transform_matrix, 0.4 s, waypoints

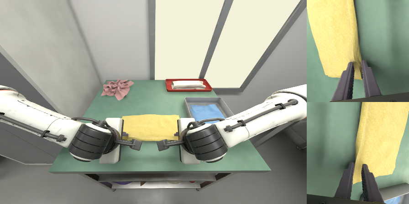R 377 -108 25, 48 0 -88, 88 0 48, 18. L 378 128 24, 48 0 -88, -88 0 -48, 18. Base. Head 0 43. Camera 153 0 456, 73 0 -68, 0 -100 0
right matrix: 0.003 0.877 0.481 0.377 1.000 -0.002 -0.003 -0.108 -0.002 0.481 -0.877 0.025; gripper: 0.018
left matrix: -0.001 -0.878 0.478 0.378 -1.000 0.001 0.000 0.128 -0.001 -0.478 -0.878 0.024; gripper: 0.018
base: 0.000 0.000 0.000
head: 0.000 0.749

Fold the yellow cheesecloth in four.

right matrix: 0.002 0.911 0.412 0.365 1.000 0.002 -0.009 -0.108 -0.010 0.412 -0.911 0.055
left matrix: -0.002 -0.908 0.418 0.365 -1.000 0.004 0.003 0.128 -0.005 -0.418 -0.908 0.054
